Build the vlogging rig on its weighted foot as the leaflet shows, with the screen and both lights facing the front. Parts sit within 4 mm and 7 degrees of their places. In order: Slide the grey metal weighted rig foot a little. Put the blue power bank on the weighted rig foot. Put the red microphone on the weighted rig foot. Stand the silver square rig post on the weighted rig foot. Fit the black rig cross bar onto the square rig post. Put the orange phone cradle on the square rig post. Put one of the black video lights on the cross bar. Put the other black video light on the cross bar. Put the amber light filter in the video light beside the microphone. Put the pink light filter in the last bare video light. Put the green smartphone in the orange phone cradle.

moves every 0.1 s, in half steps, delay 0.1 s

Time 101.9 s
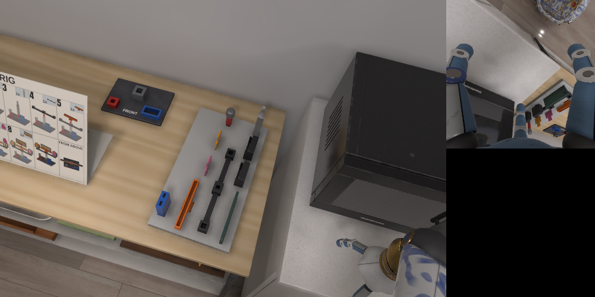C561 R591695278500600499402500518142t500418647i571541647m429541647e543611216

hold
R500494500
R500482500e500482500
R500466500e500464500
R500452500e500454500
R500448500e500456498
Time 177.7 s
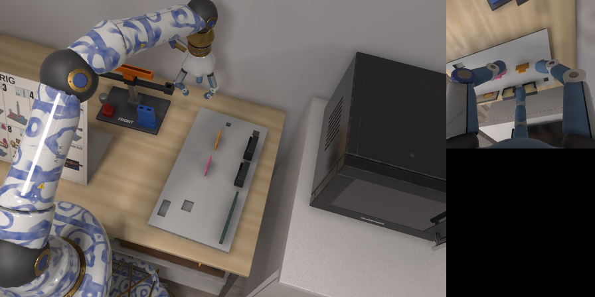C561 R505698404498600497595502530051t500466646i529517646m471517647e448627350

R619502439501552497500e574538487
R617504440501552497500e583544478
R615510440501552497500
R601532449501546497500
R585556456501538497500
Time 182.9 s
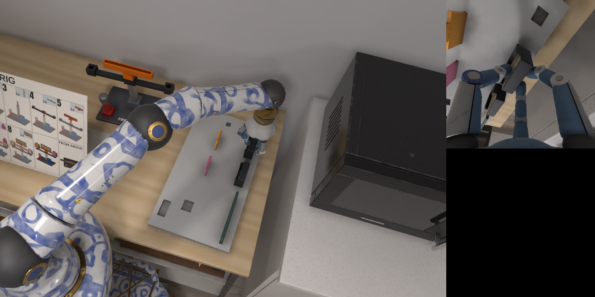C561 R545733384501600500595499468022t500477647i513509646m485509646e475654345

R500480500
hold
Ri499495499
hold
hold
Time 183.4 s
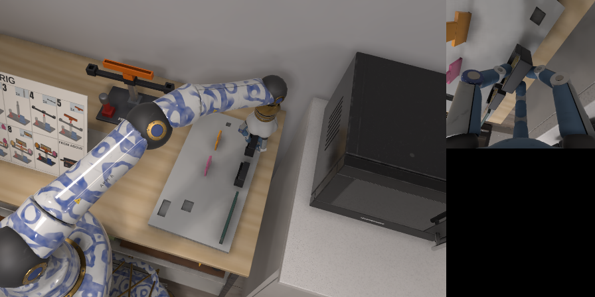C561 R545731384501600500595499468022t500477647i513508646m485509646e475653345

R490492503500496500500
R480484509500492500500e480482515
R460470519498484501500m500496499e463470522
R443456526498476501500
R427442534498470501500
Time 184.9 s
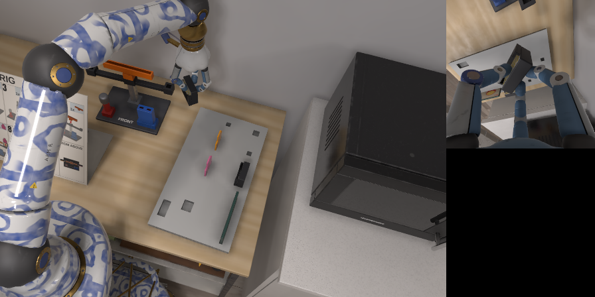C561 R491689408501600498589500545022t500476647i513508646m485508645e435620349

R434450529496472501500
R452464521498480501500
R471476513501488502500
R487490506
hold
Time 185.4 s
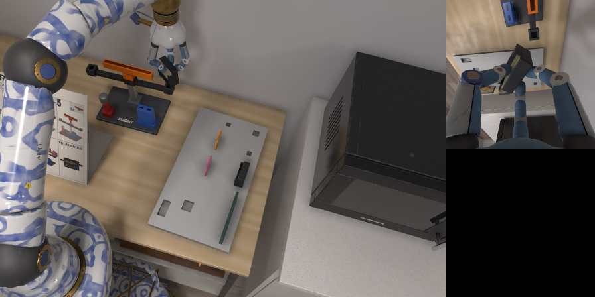C561 R479680413501600497581501559022t500476647i513508646m485508645e431618349

R500500500
hold
B500501500
B502508500
B504521501
B506533501
B506537501
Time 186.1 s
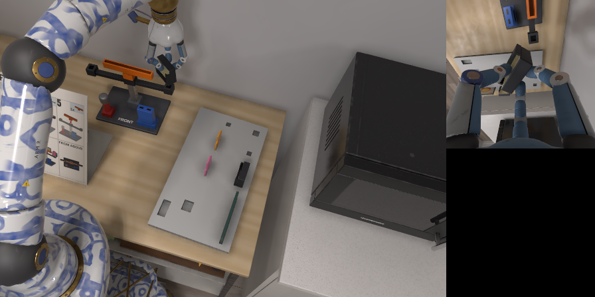C561 R475681416501600497581501559022t500476647i513508646m485508645e425618352

B505531501
B503518501
hold
hold
hold
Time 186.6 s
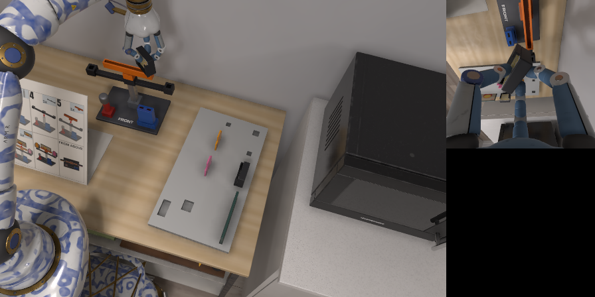C561 R464681421501600497581501559022t500476647i513508646m485508645e417618356

hold
hold
hold
hold
hold
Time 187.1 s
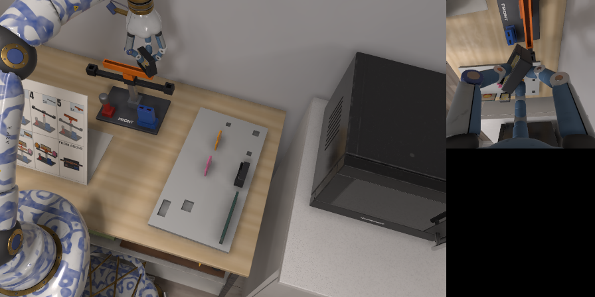C561 R464681421501600497581501559022t500476647i513508646m485508645e417618356

R489500505500496500500
R474500510500490500500
R450502522498480501500
R429502533498472501500
R407504544499464503500
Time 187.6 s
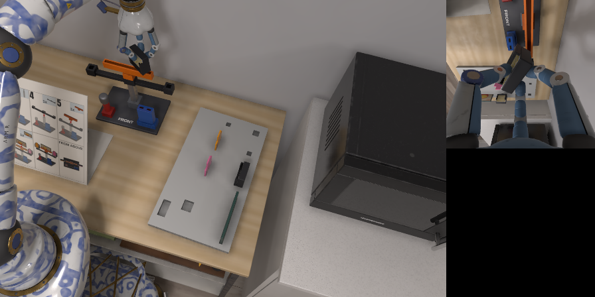C561 R455681425501600496572502569022t500476647i513508646m485508645e413619357

R392506549499458503500
R386506550499456503500
R382508552499454503500t500506498m500498500
R388514550499456503500
R397526547499458503500
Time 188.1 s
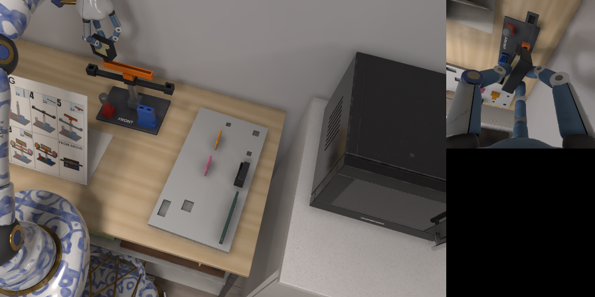C561 R426683437502600495540504591022t500476647i513508646m484509646e404625362

R423546535499470503500
R454562521501482502500
R478556509501492502500
R492538502
R500518500
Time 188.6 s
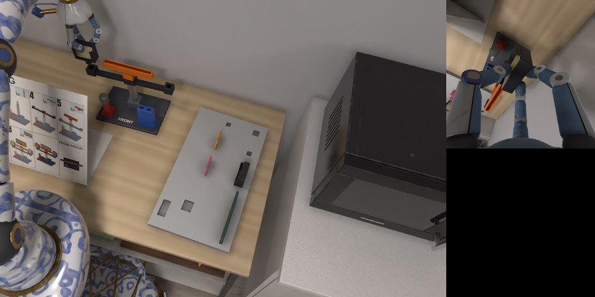C561 R414696442501600494525505597022t500476647i513508646m484509646e400632366

hold
hold
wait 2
R500502500502498499500
R500506500504498499500
R500508500
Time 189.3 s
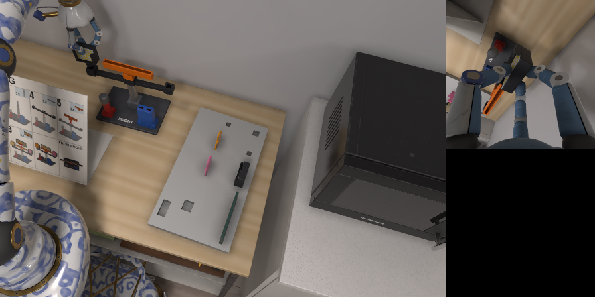C561 R414697442501600495525504597022t500476647i513508646m484509646e399631365

R502510499e492504502
R503510501
R500508500
R500506500
R499508498
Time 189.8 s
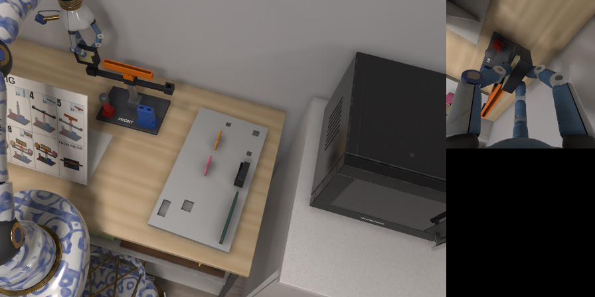C561 R414700443502600496524504597022t500476647i513508646m484509646e398631365

R498512501499500498500
R498514501
R497516503499500496500
R495516504498502494500
R494516502498502494500
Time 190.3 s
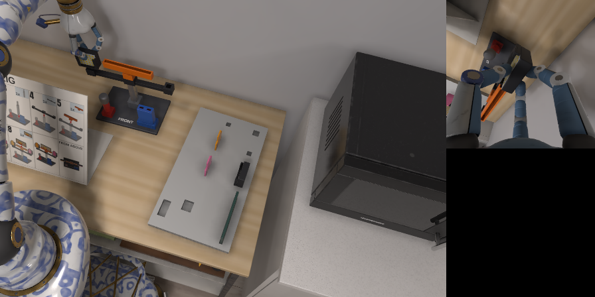C561 R414704443504600495525504597022t500476647i513508646m484509646e397634366

R496514501499502496500
hold
R500502500
hold
hold
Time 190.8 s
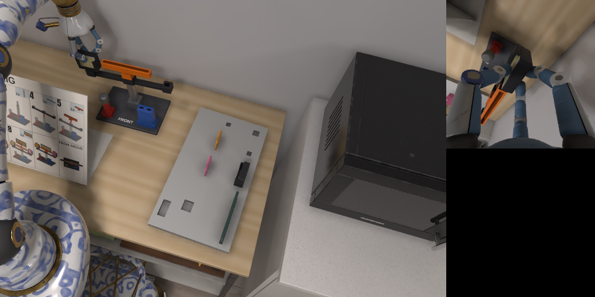C561 R413706443506600494526504596022t500476647i513508646m484509646e396635367

Rt500505498i499497499
Rt500502500i500499500m500499500
Rt500499500i501500500m499500500
Rt500499500i501500500m499501500
Rt500498500i502501500m498501500
Rt500498500i503501500m497501500
Rt500495499i507504500m493503500
Rt500490499i514507500m489506500
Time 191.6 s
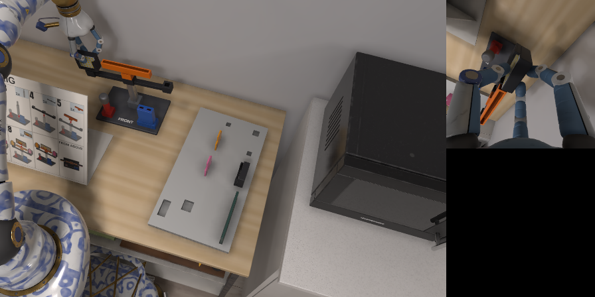C561 R413706443506600494526504596030t500472647i517510647m481511646e396635367

Rt500492500i513507500m490506501
Rt500497500
hold
hold
Rm499501500
hold
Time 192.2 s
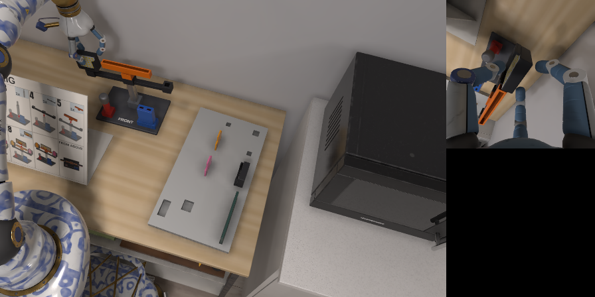C561 R413706443506600494526504596052t500466646i529517647m471517647e396635367

hold
R500488500
R502470499
R505444496502508499500
R515430489502518499500
R550452466502528499500
R586486442502534499500
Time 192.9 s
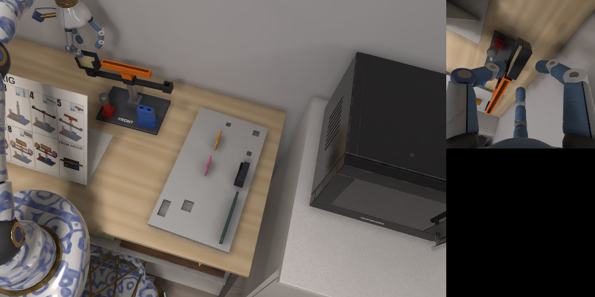C561 R415695442506600495534503594052t500466646i530517647m471517647e397628364

R605504427502538499500
R608506424504540499500e515448466
R608506424504540499500
R607506427502538499500
R607508427502538499500
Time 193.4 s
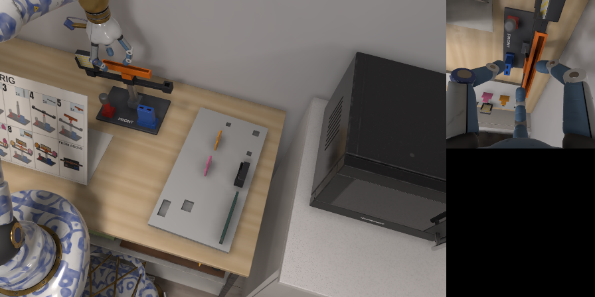C561 R442696423505600496564500577052t500466646i530517647m471517647e403615355

R606508429502538499500
R605508427502538499500
R605506427502538499500e537496492
R605508427502538499500
R605508427500538500500
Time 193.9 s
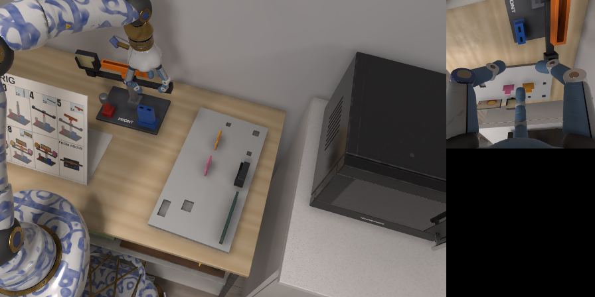C561 R470698405503600497586499551052t500466646i530517647m471517647e414613352

R607508427500540500500
R607506427502540499500
R605506427502538499500
R605508427502538499500
R609508426502538499500
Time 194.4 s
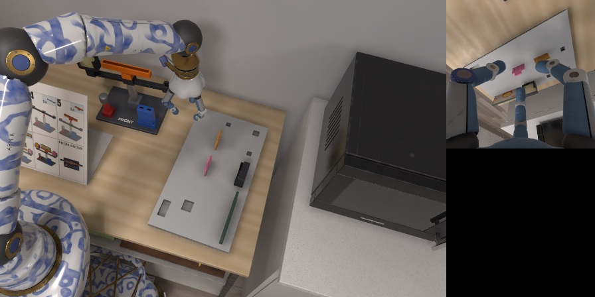C561 R498700386501600498598499518052t500466646i530517647m471517647e430616350

R607508427502538499500e572534494
R607508427502538499500
R604512430500538500500
R598524432500536500500
R584542440502530499500
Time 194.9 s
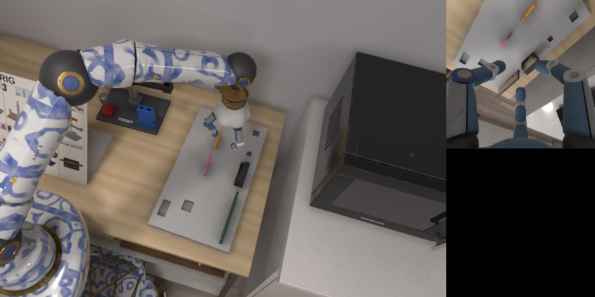C561 R523702369500600498599500486052t500466646i530517647m471517647e447624348

R558564459501520497500
R537584476501512497500
R514590491
R504584499500502500500
R498562501
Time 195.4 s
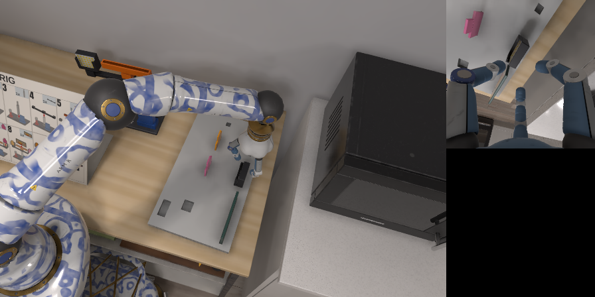C561 R537719360500600499595500469052t500466646i530517647m471517647e460636345

R499538503
R500518500
R500506500
hold
hold
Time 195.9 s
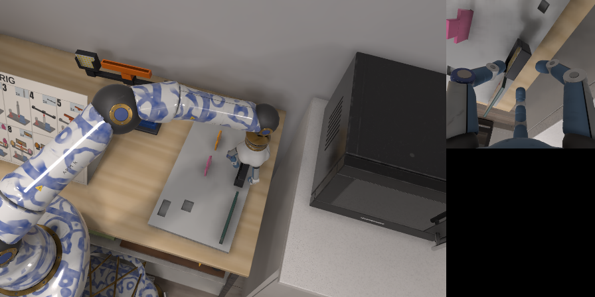C561 R537729360500600499595500469052t500466646i530517647m471517647e461641346

R499504503501500497500
R499514503e494506508
R497526503502502499500e499514509
R498536501
R499532498
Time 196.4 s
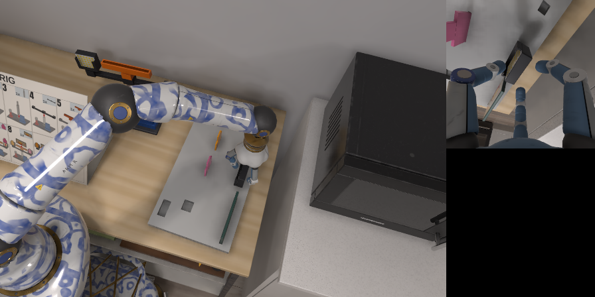C561 R537732361501600500595499469052t500466646i530517647m471517647e461642347

R501522497
R500510500
hold
hold
Rt500505500i496497500m505497500
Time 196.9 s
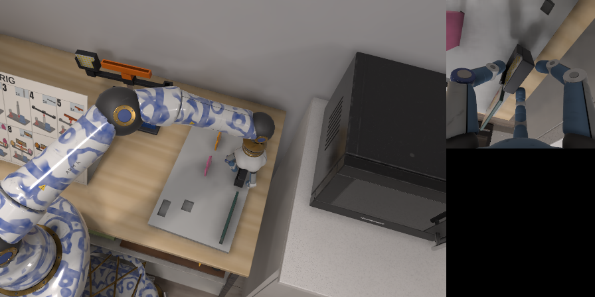C561 R537737360501600500595499468052t500466646i530517647m471517647e462644347

hold
Rt500505500i496498500
Rt500505500i496498500m505497500
Rt500505500i496498500m505497500
Rt500505500i496498500m505497500
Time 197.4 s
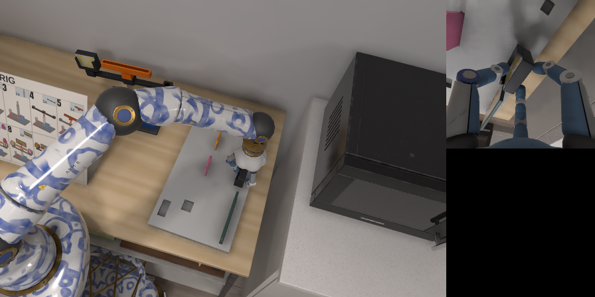C561 R537737360501600500595499468037t500474646i524514647m478513647e462644347

Rt500505500i496498500m505497500
Rt500505500i496498500m505497500
Rt500505500i496497500m505497500
Rt500499500i496497500m500500499
Ri495497499
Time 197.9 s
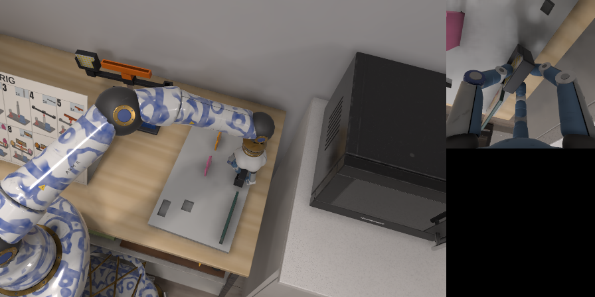C561 R537737360501600500595499468028t500478647i519512647m482511647e462644347

Ri495496499
Ri495497500
Rt500502499i499499499m501499500
Rt500506498i496497498m505497498
hold
hold
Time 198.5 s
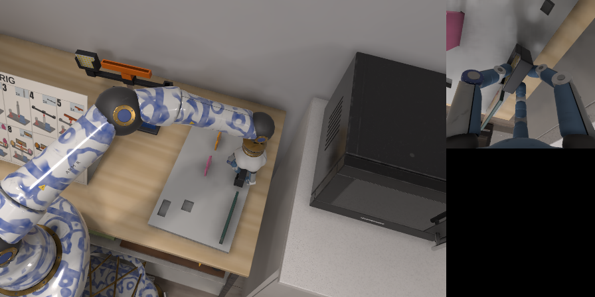C561 R537737360501600500595499468024t500477647i515510646m483511646e462644347

Rm502497499
Ri497496498
Rm501497500
hold
R500496500
R500490500
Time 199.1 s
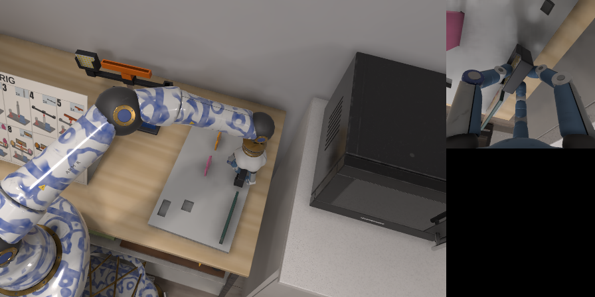C561 R537737360501600500595499468023t500477647i515510646m484510646e462644347

R500482500i498496499
R500472500
R500470500
R500476500
R499486498
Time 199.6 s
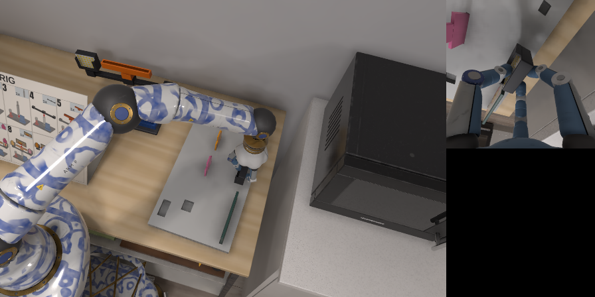C561 R537732361501600500595499468023t500477647i515510647m484510646e461641347

Ri499495498
hold
hold
R492494509500494500500
R483488520500486500500
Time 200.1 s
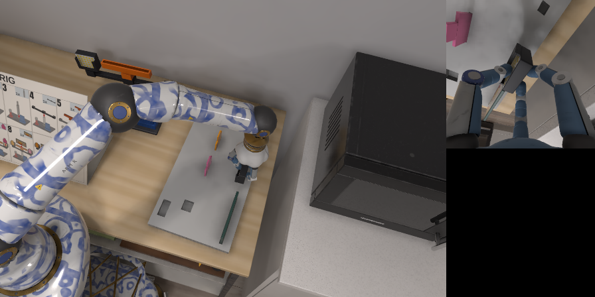C561 R537731360501600500595499469023t500477647i515509646m484510646e460640347

R466476538499474498500
R450466553497464499500
R435456568497452499500
R426452578497446499500i498497499m500497499
R421448583497442499500e434462523
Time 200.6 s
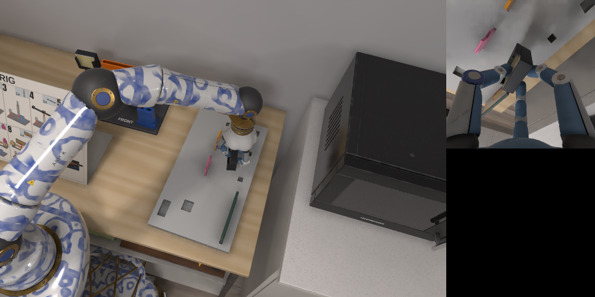C561 R525723373502600499600498499023t500477647i515509646m484510646e448631351

R422446585497442499500
R422446585496440499500
R423448583496442499500
R421448583496442499500
R420448586496442499500
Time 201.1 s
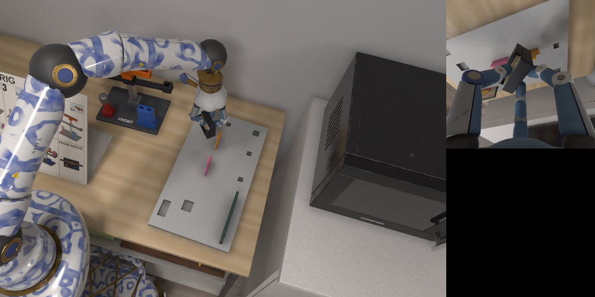C561 R504709395505600498586497550024t500477647i515509646m484510646e433624355

R423448583496442499500
R423450583496442499500
R423448583496442499500
R423450583496444499500
R431464574496448501500
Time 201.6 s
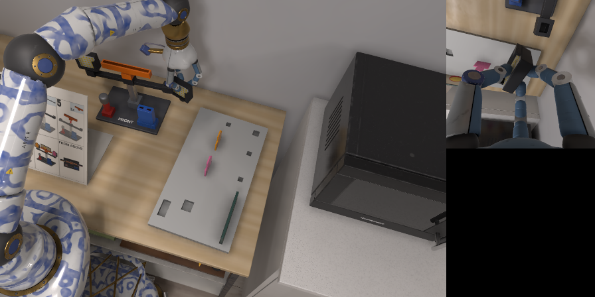C561 R484696417507600497549499587024t500477647i515509646m484510646e426624358

R445484559496458501500
R469504535498476501500
R486518515500490500500
R497516503
hold
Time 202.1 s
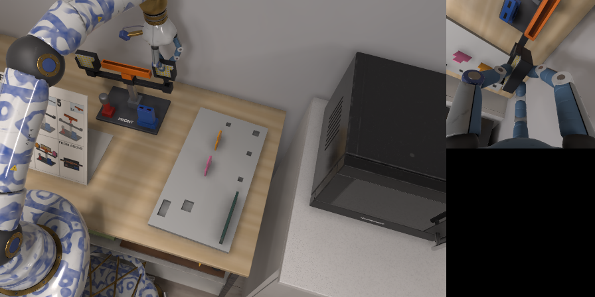C561 R474695427508600496525501597024t500477647i515509646m484510646e424628361

hold
hold
R504504499499502503500
R508508498497502503500
R506510498
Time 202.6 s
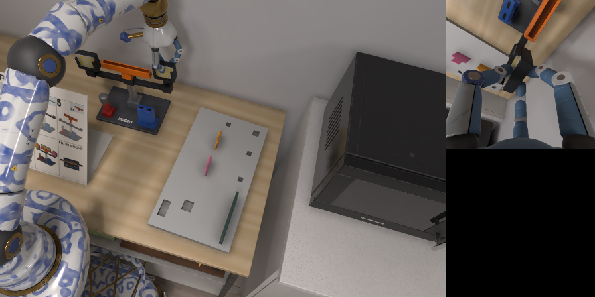C561 R474696427507600495526503597024t500477647i515509646m484510646e426630361

R502508499498500501500
R499508498
R502508499
R502508499
R502510499
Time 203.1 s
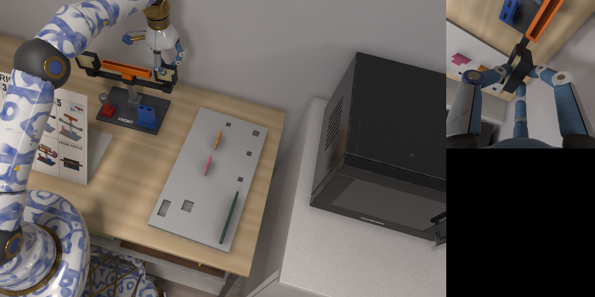C561 R475698427506600494526504596024t500477647i515509646m484510646e426631362

R502512499
R503514497501500502500e497506503
R505516496501500504500
R506516498502500506500
R506516498502500506500
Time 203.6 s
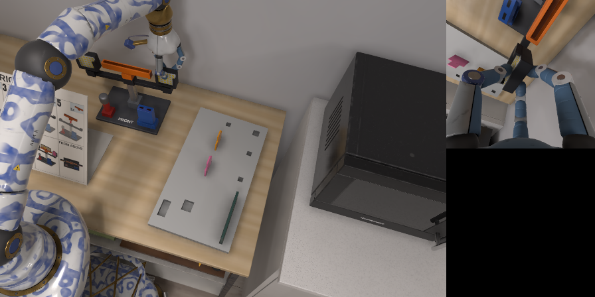C561 R475702426504600495526504596024t500477647i515509646m484510646e427632363

R506512498501500504500
R502508499
hold
hold
hold
Rt500503499i499498499m500499499
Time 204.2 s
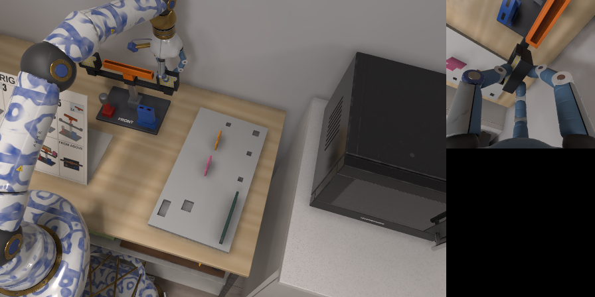C561 R476704426502600496526504597025t500476647i515510646m484510646e428633363

Rt500501500i499500500m501500500
Rt500499500i501500500m499500500
Rt500498500i502501500m498501500
Rt500498500i503501500m497501500
Rt500497500i503501500m497501500
Rt500492499i510505500m492504500
Rt500491499i512506500m490506500
Rt500494500m491505501
Rt500498500
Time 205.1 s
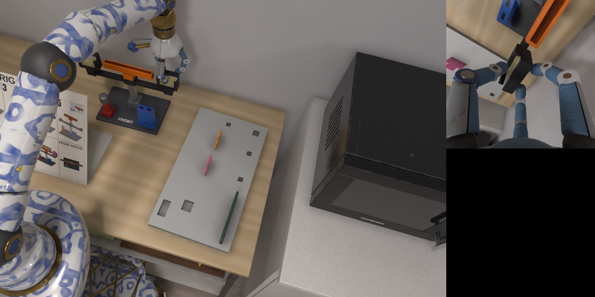C561 R476704426502600496526504597046t500467646i526515646m474515646e428633363

hold
hold
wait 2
R499488498
R501472497501498502500t500502500i498499500m503498500
R503448497501484502500t500508500i493496500m507496500
